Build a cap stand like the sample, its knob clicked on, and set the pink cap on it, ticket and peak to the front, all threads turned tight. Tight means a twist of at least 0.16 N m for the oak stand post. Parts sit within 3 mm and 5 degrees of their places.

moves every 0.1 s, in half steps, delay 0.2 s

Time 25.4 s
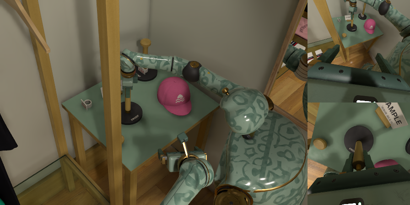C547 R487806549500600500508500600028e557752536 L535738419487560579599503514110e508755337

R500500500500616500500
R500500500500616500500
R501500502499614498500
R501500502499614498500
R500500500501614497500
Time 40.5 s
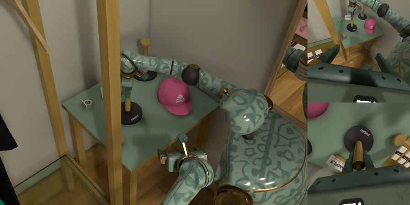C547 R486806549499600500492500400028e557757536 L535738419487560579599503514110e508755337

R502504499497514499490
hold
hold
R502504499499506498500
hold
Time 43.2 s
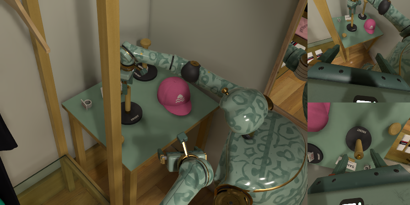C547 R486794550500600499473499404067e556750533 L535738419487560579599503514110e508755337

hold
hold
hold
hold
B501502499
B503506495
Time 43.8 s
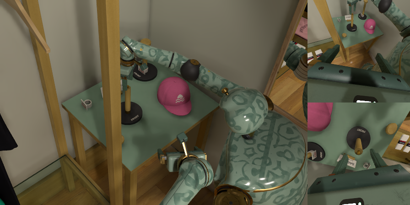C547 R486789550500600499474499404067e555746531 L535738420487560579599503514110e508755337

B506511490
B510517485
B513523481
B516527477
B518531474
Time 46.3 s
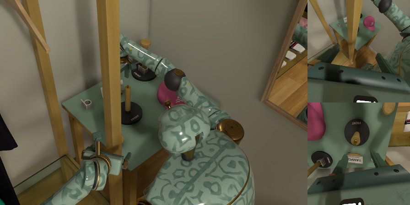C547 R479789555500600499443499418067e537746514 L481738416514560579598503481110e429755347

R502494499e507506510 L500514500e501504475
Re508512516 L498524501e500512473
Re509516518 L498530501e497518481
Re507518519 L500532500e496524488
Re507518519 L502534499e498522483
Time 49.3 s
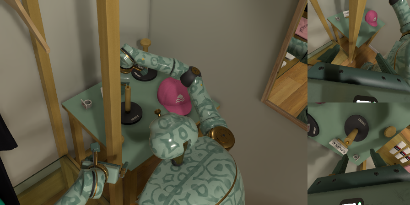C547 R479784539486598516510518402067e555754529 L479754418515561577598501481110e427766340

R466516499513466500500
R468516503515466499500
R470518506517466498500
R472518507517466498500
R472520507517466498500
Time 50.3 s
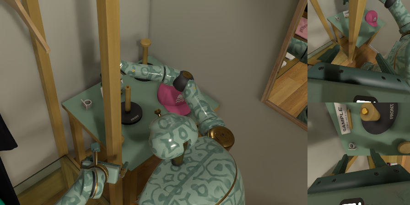C547 R462794541473591531564541435067e548759527 L479754418515562577598501481110e427766340

R474522511520468495497
R475522512521468494500
R476522514520470495500
R478522513520470495500
R478522513521470494500
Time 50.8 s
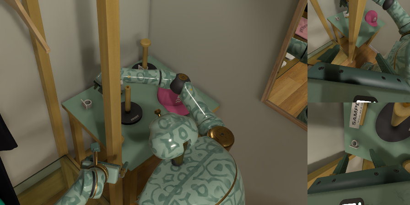C547 R455800544467586538582546465064e544763526 L479754418515561577598501481110e427766340

R478522513522470491500
R478522513522470491500
R478524513522472491500
R479524512522472491500
R479524512522472491500
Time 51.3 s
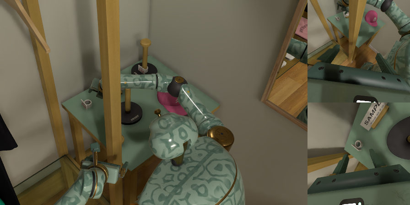C547 R449806548462581545590543499064e542766525 L479754418515561577598501481110e427766340

R480524514522472491500
R480524514524474490500
R481524516524474490500
R480524514523474488500
R482524513525474488500
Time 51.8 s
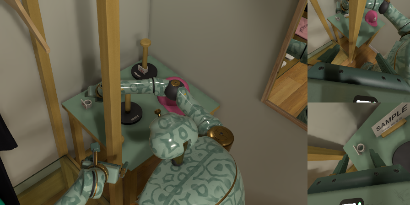C547 R443813552457574551590532530064e539770524 L479754418515562577598501481110e427766340

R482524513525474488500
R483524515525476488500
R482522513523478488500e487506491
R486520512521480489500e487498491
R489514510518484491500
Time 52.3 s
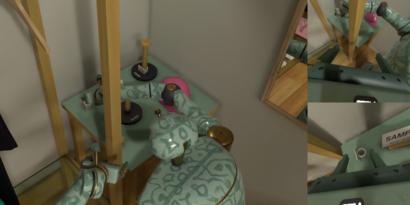C547 R438821556452567557582512555064e536774522 L479754418515562577598501481110e427766340

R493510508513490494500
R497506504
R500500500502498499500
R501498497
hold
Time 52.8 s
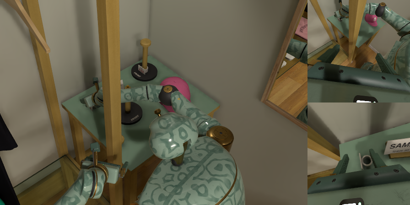C547 R435824558450563559577501564064e533774520 L479754418515562577598500481110e427766340

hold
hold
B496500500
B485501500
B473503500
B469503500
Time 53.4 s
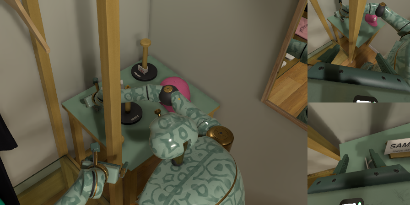C547 R436824557450564559576501564064e534774520 L479754418515562577598500481110e428766339

B478502500
hold
hold
hold
hold
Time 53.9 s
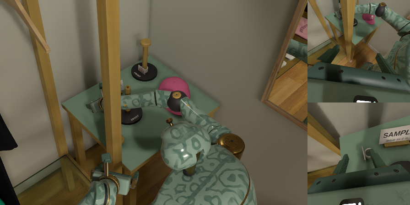C547 R444823549450563559576501564064e542774512 L488754409515561578598501481110e435766331

hold
hold
hold
hold
hold
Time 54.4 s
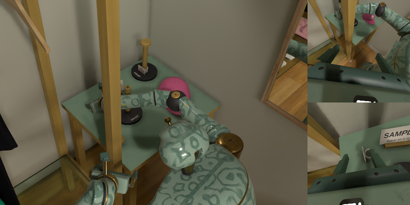C547 R443824549450563559576501564064e541774512 L487754410515561577598501481110e435766331

hold
R507490505
R516484510500498500500
R527486518500496500500
R531496522500496500500
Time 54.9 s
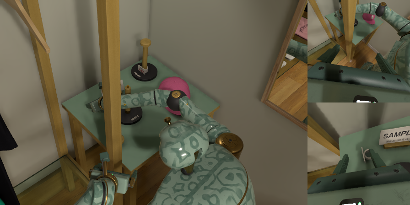C547 R444823550450563559576501565064e542774512 L487754410515561577598500481110e435766331

R526506521
R518512513500498500500
R510510506
hold
hold
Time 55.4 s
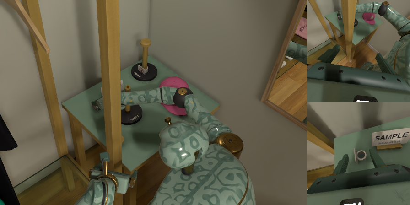C547 R450824555448563557575501567064e549774517 L487754410515561577598500481110e435766331

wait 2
R496516504
R489534510
R487546513
R489544514
R490540512
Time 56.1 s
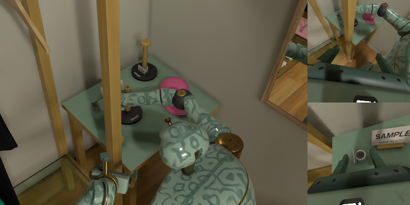C547 R449828556448564557575501567064e547777516 L487754410515561577598501481110e435766331

R491534509
R496522506
hold
hold
R500498500
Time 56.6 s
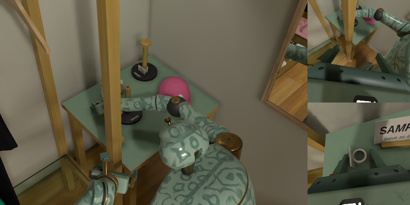C547 R446838559448564557575501567064e543784512 L487754410515562577598501481110e435766331

hold
hold
hold
R502498499500500500478
hold
hold
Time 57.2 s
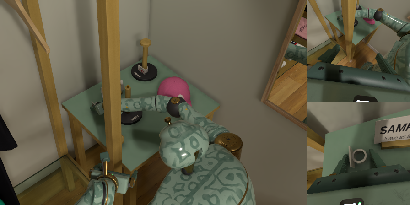C547 R446838559448563557575501567064e543784512 L487754410515561577598501481110e435766331

hold
R502488499
R500470500
R499448498
R495430494
R494420492
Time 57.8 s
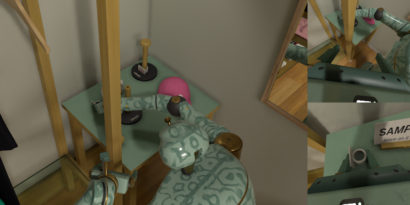C547 R447835559448563557575501567043e543782513 L487754410515561577598501481110e435766331

R492412493
R493420495
R495438494
R497460495
hold
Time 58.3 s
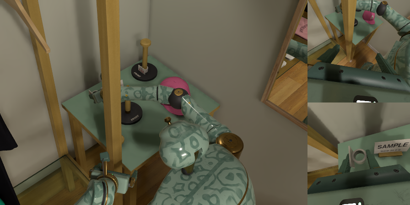C547 R445815558448563557575501567043e544772514 L487754410515561577598501481110e435766331

hold
R500500500
hold
hold
hold
hold
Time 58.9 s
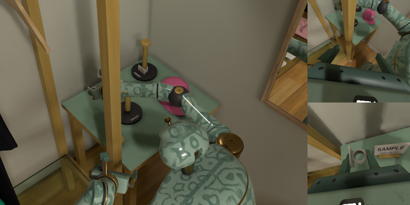C547 R444810557448563557575500567043e543769513 L487754410515561577598501481110e435766331

B501500500
B505500500
B509499500
B513499500
B516498500
B517498499
B516498499
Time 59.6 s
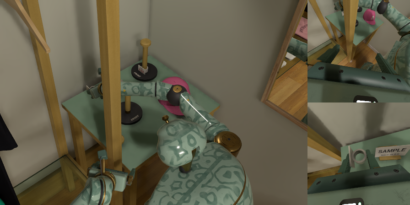C547 R442810559448563557575500567043e541769516 L484754412515561577598501481110e433766334

B513499500
B510500500
hold
hold
hold
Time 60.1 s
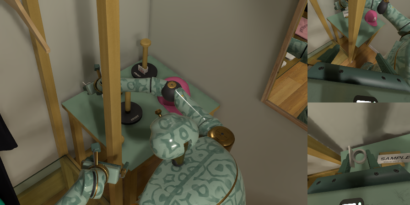C547 R437810565448563558575500567043e536769521 L479754418515562577598500481110e427766340

hold
hold
hold
hold
R505482493500494500500
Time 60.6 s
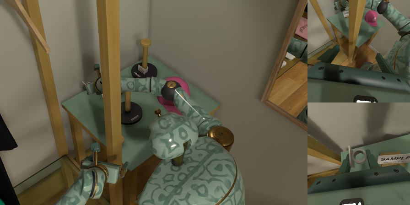C547 R436810565448563558575500567043e536769521 L479754418515561577598500481110e427766340

R511466486500486500500
R518448478500476500500
R523434471500470500500
R530426467500466500500
R535422463498462501500
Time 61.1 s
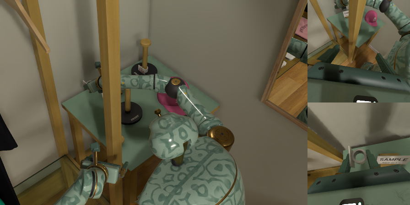C547 R439804563443563552568500573043e541766525 L479754418515561577598500481110e427766340

R537422462498460501500
R541424462500462500500
R546426462500462500500
R550426462498460501500
R555430462498460501500
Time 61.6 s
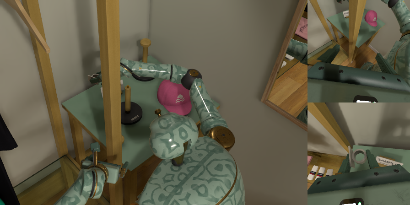C547 R448785553429563531540500591043e558758531 L479754418515561577598500481110e427766340

R559436462500460500500
R564440463500462500500
R569444463500462500500
R577452466499460498500
R583462470497460499500
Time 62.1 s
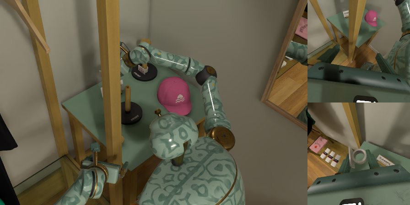C547 R463767544422562506507500600043e574755533 L479754418515561577598500481110e427766340

R585482478498460501500
R585504487500460500500
R570534501499462498500
R550558515497462499500
R523574529497460499500
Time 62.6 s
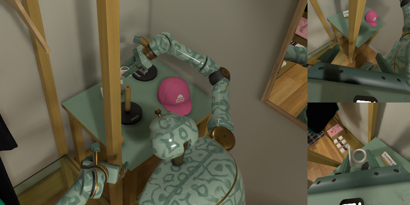C547 R484760537425562479472499596043e588757533 L479754418515561577598501481110e427766340

R503578532499462498500e465518506
R488574530500464500500e445510507
R483562529500468500500
R482548522500476500500
R486532516502482499500
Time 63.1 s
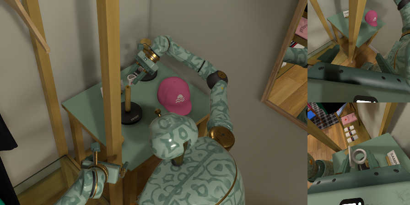C547 R489778544437562454441500581043e584763535 L479754418515561577598501481110e427766340

R493516508503490501500
hold
hold
hold
hold
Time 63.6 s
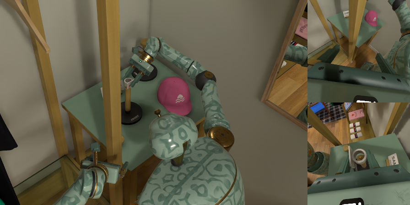C547 R486786548444562446430499572043e573764535 L479754418515562577598501481110e427766340

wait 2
R502502499
R501506497
R498510496
R497510495
R497510495501500497500
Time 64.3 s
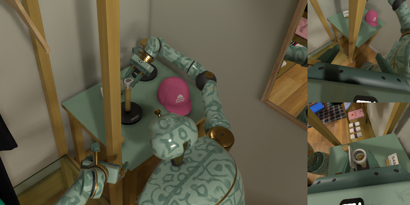C547 R486787548443562446431499572043e574765535 L479754418515561577598501481110e427766340

R498510496
R499508498
R502508499
R502508499
R502508499
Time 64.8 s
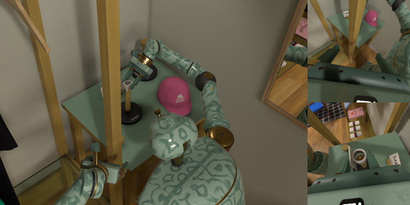C547 R485790547444563446431500572043e574766535 L479754418515561577598501481110e427766340

R500508500
R500508500
R502508499
R502506499
hold
